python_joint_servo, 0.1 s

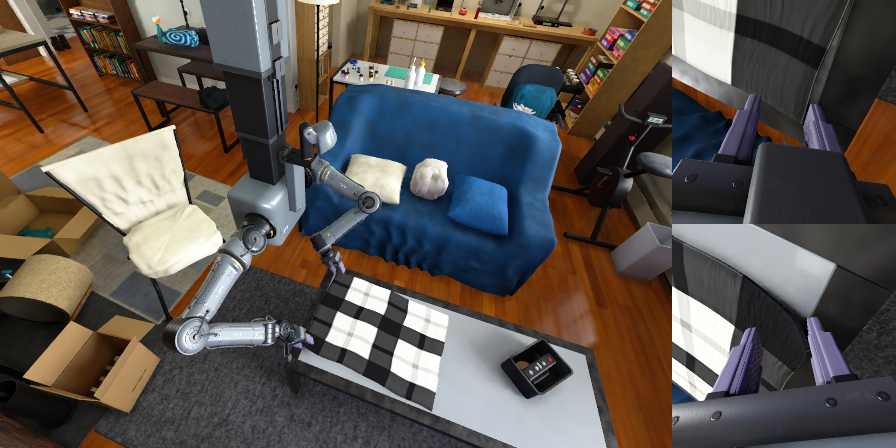R joints 44 91 -100 129 -10 -24 -23, 294 -335 32, 40 25 -88, -75 -46 -47, 45. L joints 84 -7 -135 123 -77 -49 140, 293 69 32, 47 1 -88, -88 -3 -47, 45. Torso joints 412. Base. Camera 523 -744 1310, -21 64 -74, 93 36 5
right.servo_j([0.760, 1.582, -1.747, 2.250, -0.168, -0.411, -0.395])
right.gripper.move(0.045)
left.servo_j([1.473, -0.115, -2.354, 2.147, -1.345, -0.849, 2.436])
left.gripper.move(0.045)
torso.move(0.412)
base.move(0.000, 0.000, 0.000)

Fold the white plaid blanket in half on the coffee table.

right.servo_j([0.754, 1.638, -1.752, 2.285, -0.172, -0.404, -0.391])
left.servo_j([1.493, -0.186, -2.368, 2.192, -1.385, -0.818, 2.561])
torso.move(0.415)
